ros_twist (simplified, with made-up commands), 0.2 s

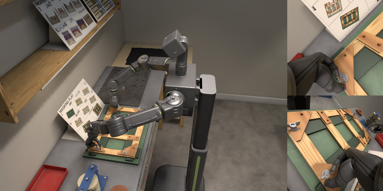R 542 -204 72, 7 -34 -94, -20 92 -34, 14, tips 13 4 105, 17 32 94, 4 29 64, -8 28 56, -16 29 50. L 569 213 71, -35 2 -94, -93 5 35, 13, tips 13 -5 104, 17 -32 94, 4 -29 64, -7 -28 57, -17 -29 51. Base. Camera 33 1146 1243, 17 -78 -60, -98 -18 -3

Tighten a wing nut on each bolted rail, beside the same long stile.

right_twist: {linear: {x: 0.000, y: 0.000, z: 0.000}, angular: {x: 0.00, y: 0.00, z: 0.00}}
right_gripper: {position: 0.014}
right_thumb: {thumb_x: 0.000, thumb_y: 0.000, thumb_z: 0.000}
right_index: {index_x: 0.000, index_y: 0.000, index_z: 0.000}
right_middle: {middle_x: 0.000, middle_y: 0.000, middle_z: 0.000}
right_ring: {ring_x: 0.000, ring_y: 0.000, ring_z: 0.000}
right_little: {little_x: 0.000, little_y: 0.000, little_z: 0.000}
left_twist: {linear: {x: -0.008, y: 0.024, z: 0.001}, angular: {x: -0.01, y: 0.00, z: 1.51}}
left_gripper: {position: 0.014}
left_thumb: {thumb_x: 0.000, thumb_y: 0.000, thumb_z: 0.000}
left_index: {index_x: 0.000, index_y: 0.000, index_z: 0.000}
left_middle: {middle_x: 0.000, middle_y: 0.000, middle_z: 0.000}
left_ring: {ring_x: 0.000, ring_y: 0.000, ring_z: 0.000}
left_little: {little_x: 0.000, little_y: 0.000, little_z: 0.000}
cmd_vel: {linear: {x: 0.000, y: 0.000}, angular: {z: 0.00}}
